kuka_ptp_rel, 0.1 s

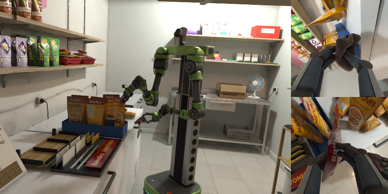R joints -32 20 112 -31 -91 163, 574 -75 1102, 22 -52 -83, -92 -40 1, 0, tips 0 -13 148, 12 0 144, -12 0 146. L joints -80 -17 108 -51 -83 49, 342 -93 940, 93 -37 -7, 10 43 -90, 0, tips 0 11 145, 12 -7 147, -12 -5 147. Torso joints 680. Base. Camera 1457 1576 1477, -55 -82 -17, -83 55 6

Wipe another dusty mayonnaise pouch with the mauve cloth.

R: PTP_REL {A1 -0.06, A2 -0.07, A3 -0.01, A4 -0.17, A5 0.19, A6 -0.01}
L: GRIP(0.0)
